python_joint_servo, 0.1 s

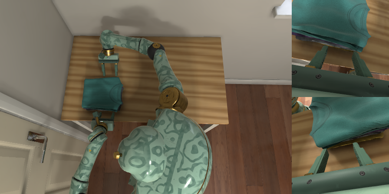R joints 66 60 -56 66 159 -121 -62, 487 -381 877, -20 68 -71, 96 28 -1, 62. L joints 74 14 -85 110 66 -64 41, 416 -140 880, 19 -68 -71, -96 -27 0, 61. Torso joints 263. Base. Camera 97 43 2015, 12 -29 -95, -95 -31 -3
right.servo_j([1.156, 1.052, -0.984, 1.154, 2.768, -2.104, -1.080])
right.gripper.move(0.062)
left.servo_j([1.298, 0.245, -1.481, 1.922, 1.158, -1.125, 0.707])
left.gripper.move(0.061)
torso.move(0.263)
base.move(0.000, 0.000, 0.000)

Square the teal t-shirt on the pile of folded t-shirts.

right.servo_j([1.143, 1.058, -0.979, 1.188, 2.758, -2.078, -1.074])
left.servo_j([1.301, 0.222, -1.481, 1.898, 1.159, -1.124, 0.706])
